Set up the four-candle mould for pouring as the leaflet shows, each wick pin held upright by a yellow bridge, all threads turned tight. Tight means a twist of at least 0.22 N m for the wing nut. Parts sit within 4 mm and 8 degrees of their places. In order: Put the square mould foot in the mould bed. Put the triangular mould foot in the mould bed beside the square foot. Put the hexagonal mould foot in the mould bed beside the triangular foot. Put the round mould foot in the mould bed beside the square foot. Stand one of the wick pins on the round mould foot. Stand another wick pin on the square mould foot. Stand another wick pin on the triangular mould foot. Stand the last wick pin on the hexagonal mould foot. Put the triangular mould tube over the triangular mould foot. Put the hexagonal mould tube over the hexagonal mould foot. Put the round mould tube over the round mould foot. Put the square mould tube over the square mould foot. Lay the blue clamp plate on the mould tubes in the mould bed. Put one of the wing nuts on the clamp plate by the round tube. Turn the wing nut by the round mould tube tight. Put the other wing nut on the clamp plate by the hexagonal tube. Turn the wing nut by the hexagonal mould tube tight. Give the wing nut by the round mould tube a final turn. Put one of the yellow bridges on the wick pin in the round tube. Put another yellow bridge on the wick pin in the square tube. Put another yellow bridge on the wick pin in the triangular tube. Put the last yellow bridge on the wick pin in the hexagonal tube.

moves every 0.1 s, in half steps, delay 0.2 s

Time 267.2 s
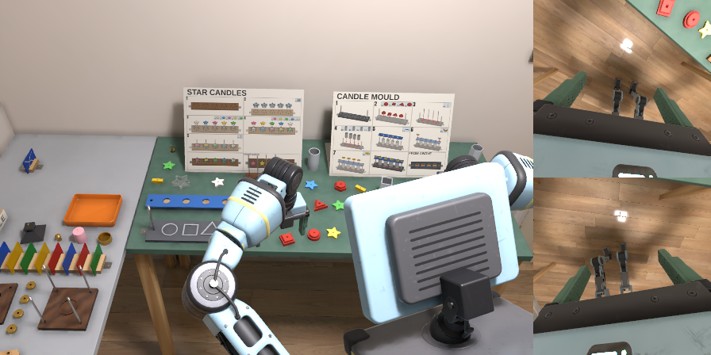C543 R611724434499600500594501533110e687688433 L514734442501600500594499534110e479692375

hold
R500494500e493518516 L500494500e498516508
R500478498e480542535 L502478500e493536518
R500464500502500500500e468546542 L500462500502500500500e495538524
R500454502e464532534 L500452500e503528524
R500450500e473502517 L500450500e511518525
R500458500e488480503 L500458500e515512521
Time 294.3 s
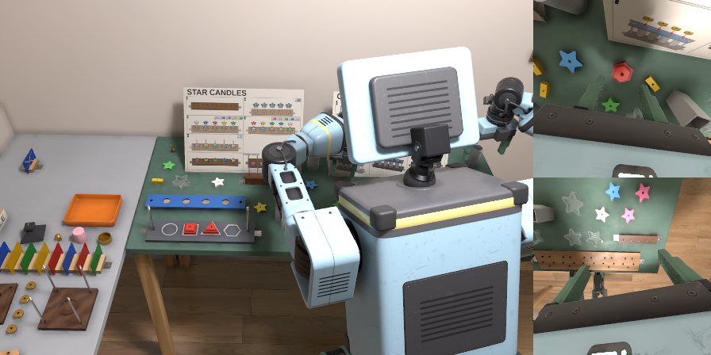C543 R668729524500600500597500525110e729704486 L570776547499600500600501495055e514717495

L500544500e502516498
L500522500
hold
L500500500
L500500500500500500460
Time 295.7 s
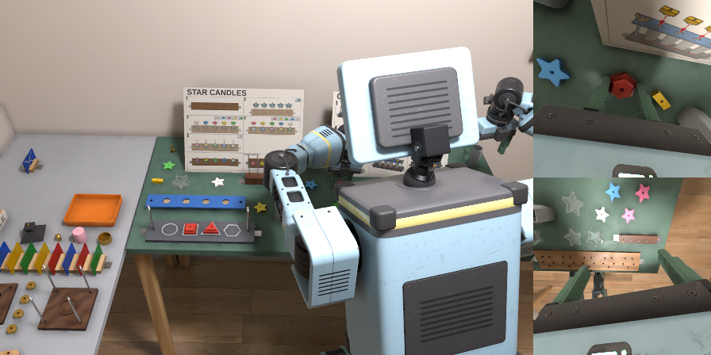C543 R668729524500600500597500525110e729704486 L570788547499600500600501495039e515724495

L465436480500482500500
L436436462500468498500
L415442449500456498500e400468462
L401454442500450500500e397472452
L397462440498448500500e397478442
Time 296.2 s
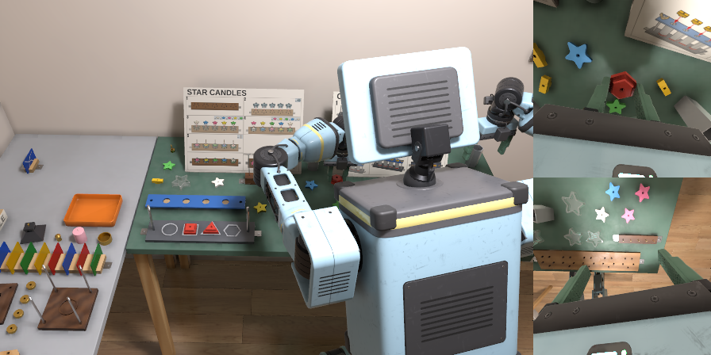C543 R669730524500600500597500525110e729704486 L563776543500600501600500507039e505718492

L397464438498448500500e405482437
L397460438498448500500e408482427
L397460438498448500500e414482421
L397462438498448500500e424484418
L399460440498446500500e429480410
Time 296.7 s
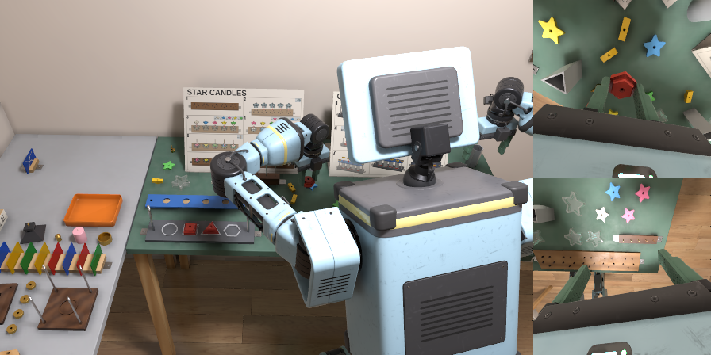C543 R668729524500600500597500525110e729704486 L536764527500600501585499552039e478712476

L397462440500446500500
L397464438498448500500
L397460438498448500500
L399462438500448500500
L399470440500448500500
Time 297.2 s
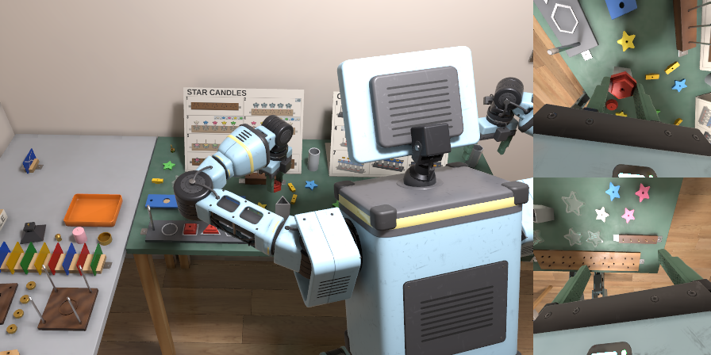C543 R668730524500600500597500525110e729703486 L509754510500600501551499586039e460708452

L401482440498450500500
L417520451498458500500
L438560464500470502500
L467586480500484502500
L488596493500494500500
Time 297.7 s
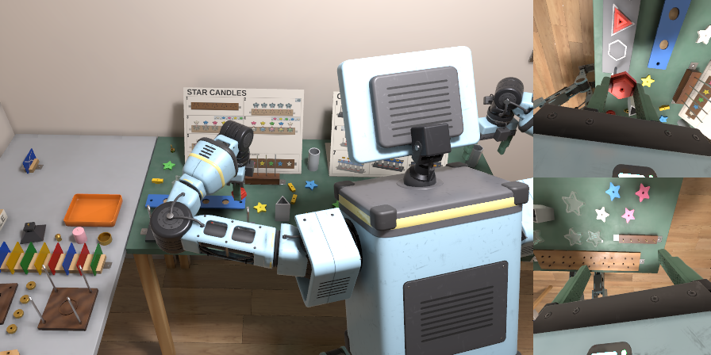C543 R668729523500600500597500525110e729703486 L483750495501600500507500600039e452708426

L498600500
L500596500e500518500
L500576500e500510502
L500550500
L500524500
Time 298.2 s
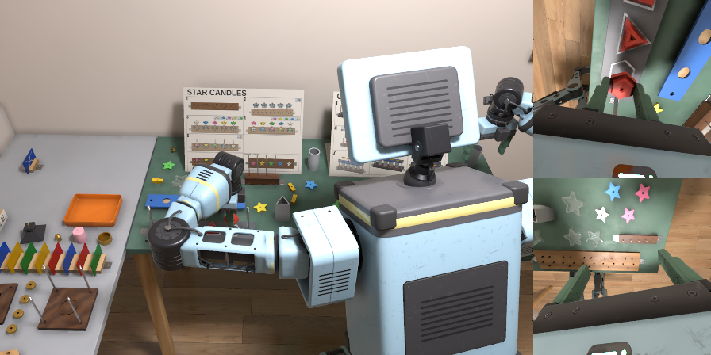C543 R668729524500600500597500525110e729704486 L478775492500600500500500600039e451714421

hold
hold
hold
L500502502
L500506502
L500510500
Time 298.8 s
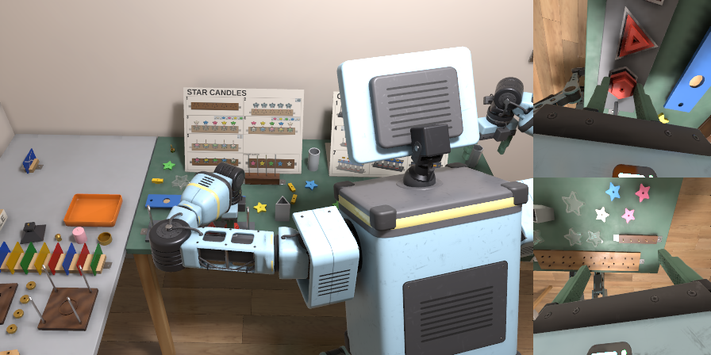C543 R668729524500600500597500525110e729704486 L478782492500600500500500600039e451716421

L500510500
L500510500
L500510500
L500512500
L500512500
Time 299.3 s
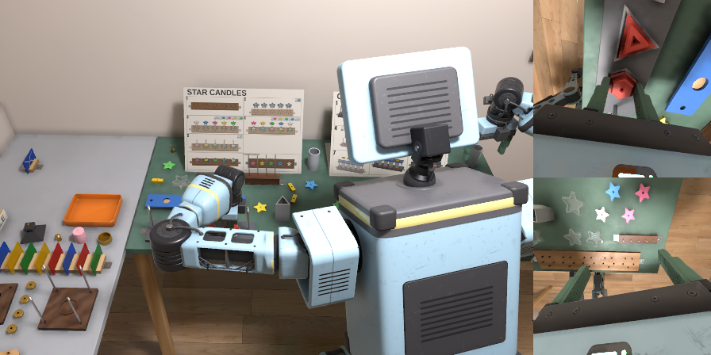C543 R668729524500600500597500525110e729704486 L478784492500600500500500600039e451716421

L500512500
L500500500
hold
hold
hold
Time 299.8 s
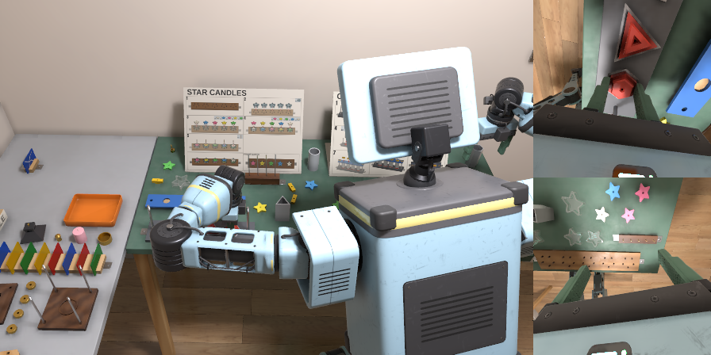C543 R668730524500600500597500525110e729704486 L478785492500600500500500600039e451717422

hold
hold
L500502500500500500510
L500502500500500500509
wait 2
L500492500
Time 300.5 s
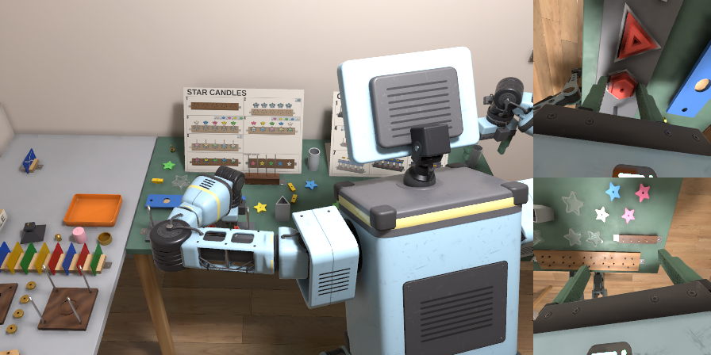C543 R668729524500600500597500525110e729704486 L478785492500600500500500600048e451717422

L500476500
L500460500
L502452500
L510444501500502500500
L530430500500506500500
L554430499500510500509
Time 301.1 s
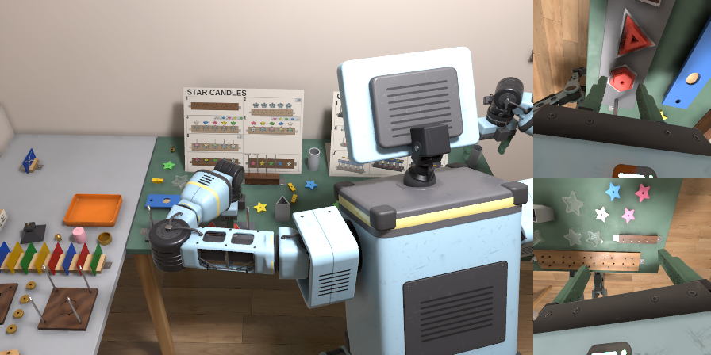C543 R668729524500600500597500525110e729704486 L478778492500600500500500600048e451715421

L578454498498514500500
L594478499498518500500e505490550
L600498500500520500500
L602506498500520500500
L602510498500520500500
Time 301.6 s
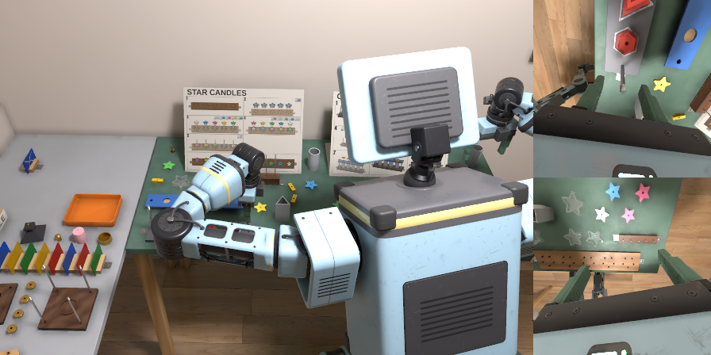C543 R668729524500600500597500525110e729704486 L495764492500600500510500599057e452712428

L602510498500520500500
L604510498500520498500e533502584
L602508498500520498500
L598508497500518500500
L588510497498516500500
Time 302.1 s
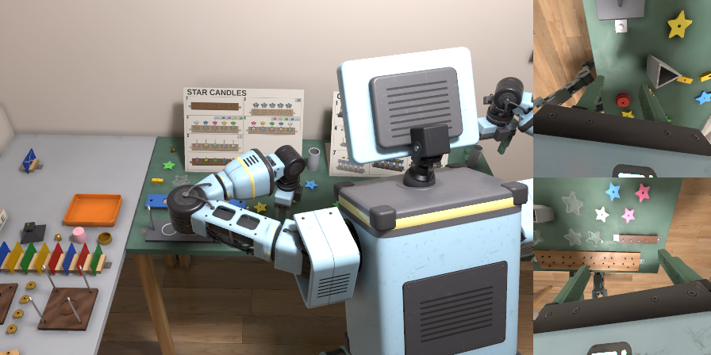C543 R668729524500600500597500525110e729704486 L520766491499600500527500596057e458713449

L566506498498514498500
L542502498500508498500
L518502499
L504502500500502500500
L500500500
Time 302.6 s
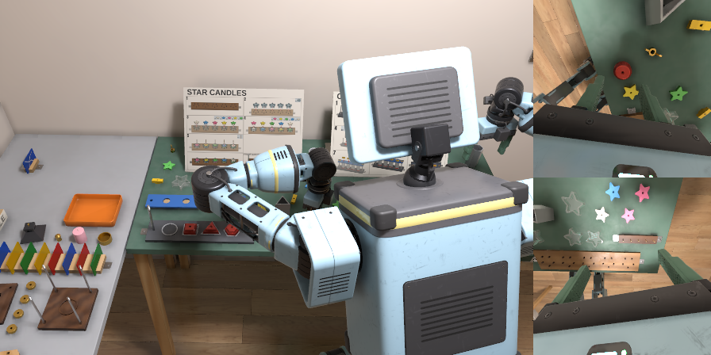C543 R668729524500600500597500525110e729704486 L543768491500600500541500591057e470715467

hold
L500510500
L500534500
L500558500e500526498
L500572502e498534496
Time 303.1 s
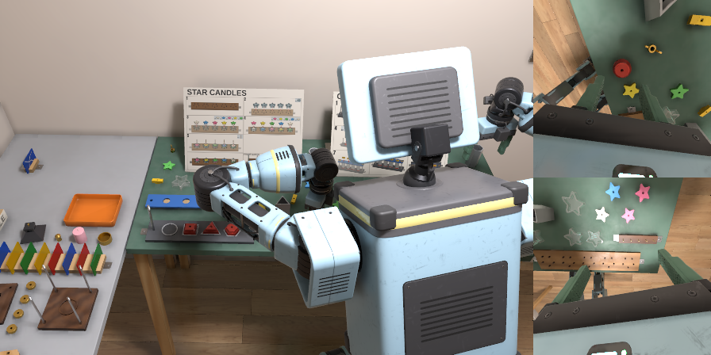C543 R668729524500600500597500525110e729704486 L543769491500600500542500591057e470715468

L500572502502500500500e500536496
L500558500
L500538498
L500518500
hold
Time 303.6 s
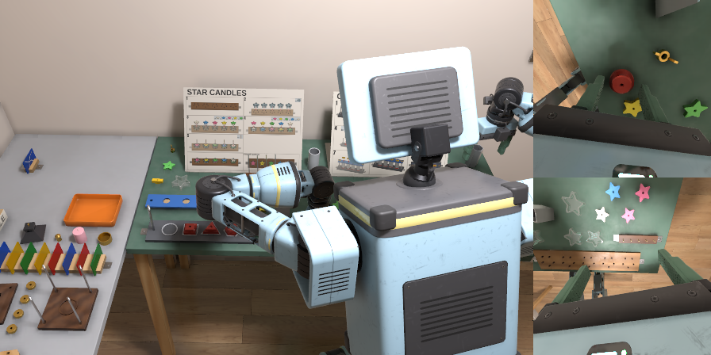C543 R668730524500600500597500525110e729704486 L543786491500600500542500591057e471724467

hold
L500500500500500500460
L500500500500500500460
L500500500500500500460
L500500500500500500490
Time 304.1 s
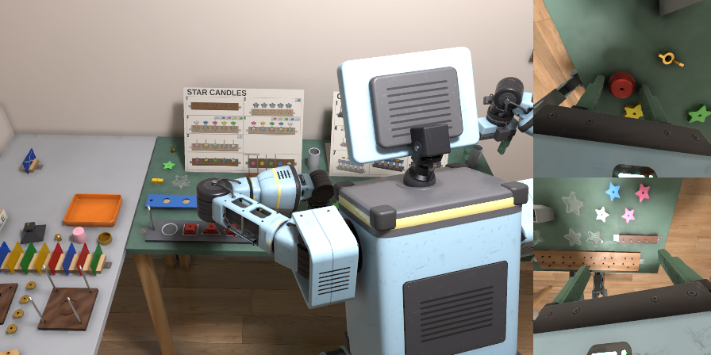C543 R668729524500600500597500525110e729704486 L543788491500600500542500591051e471725467

L500500500500500500490
L500500500500500500490
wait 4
L496474498
L486448493500502500500
L453448479500504500500
L420464465500506500500
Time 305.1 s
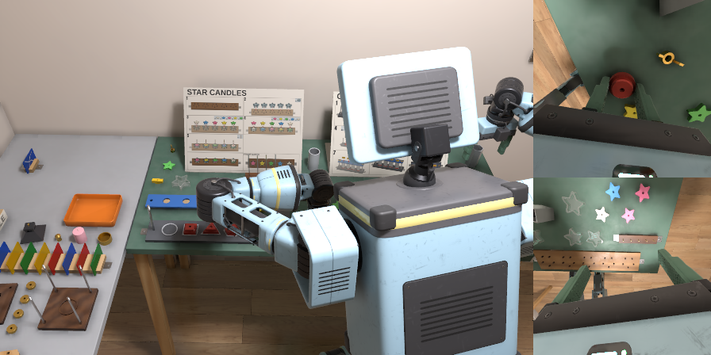C543 R668729524500600500597500525110e729704486 L543786491500600500542500591041e471724467

L400480458498508500500e430472388
L396490456498510500500
L396496456498510500500
L394498458500508500500
L392498464500508502500
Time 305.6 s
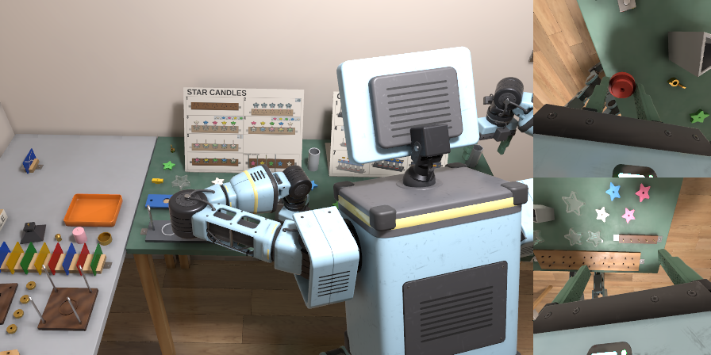C543 R668729524500600500597500525110e729704486 L525777483500600500547500588041e456717444

L389496472500510502500
L387496482500510502500
L386498490498510500500
L386498502498510500500
L387496514500510502500
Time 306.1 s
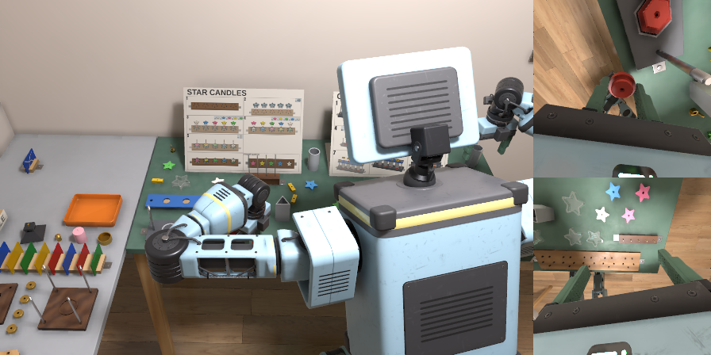C543 R668729524500600500597500525110e729704486 L493776473500600501555499583041e451714409

L389496522500510502500
L390496530500510502500
L394498540500510500500
L397498546500510500500
L397496548500510502500
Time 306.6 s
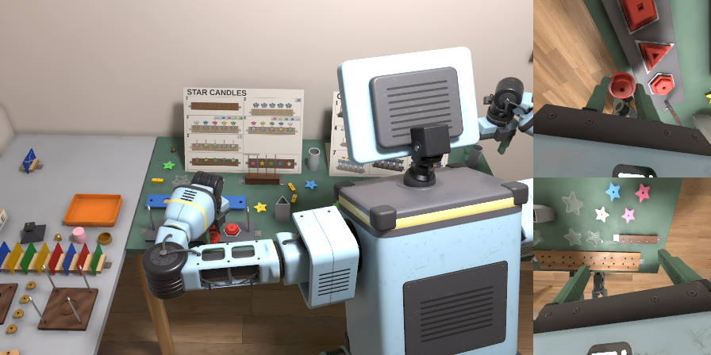C543 R668729524500600500597500525110e729704486 L466776476501600500562500579041e452713402

L399498548500508502500e495498554
L405506545500508502500
L418516539502508502500
L453534525
L483540511
